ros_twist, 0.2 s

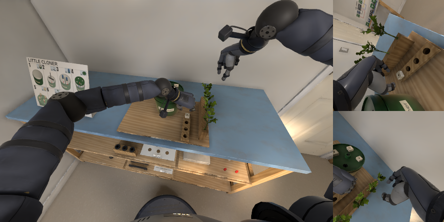R 547 -269 306, 0 0 -100, 100 -1 0, 18, tips 15 23 124, 15 70 125, 6 44 74, -10 40 66, -22 39 60. L 546 -144 103, 41 -14 -90, 27 96 -2, 22, tips 15 -21 124, 16 -72 126, 6 -44 74, -10 -40 66, -21 -39 60. Camera 129 -6 562, 67 -5 -74, -8 -100 0

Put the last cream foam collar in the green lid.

right_twist: {linear: {x: 0.000, y: 0.000, z: 0.000}, angular: {x: 0.00, y: 0.00, z: 0.00}}
right_gripper: {position: 0.018}
right_thumb: {thumb_x: 0.000, thumb_y: 0.000, thumb_z: 0.000}
right_index: {index_x: 0.000, index_y: 0.000, index_z: 0.000}
right_middle: {middle_x: 0.000, middle_y: 0.000, middle_z: 0.000}
right_ring: {ring_x: 0.000, ring_y: 0.000, ring_z: 0.000}
right_little: {little_x: 0.000, little_y: 0.000, little_z: 0.000}
left_twist: {linear: {x: 0.031, y: -0.069, z: -0.149}, angular: {x: 0.01, y: -0.05, z: 0.00}}
left_gripper: {position: 0.022}
left_thumb: {thumb_x: 0.000, thumb_y: 0.000, thumb_z: 0.000}
left_index: {index_x: 0.000, index_y: 0.000, index_z: 0.000}
left_middle: {middle_x: 0.000, middle_y: 0.000, middle_z: 0.000}
left_ring: {ring_x: 0.000, ring_y: 0.000, ring_z: 0.000}
left_little: {little_x: 0.000, little_y: 0.000, little_z: 0.000}
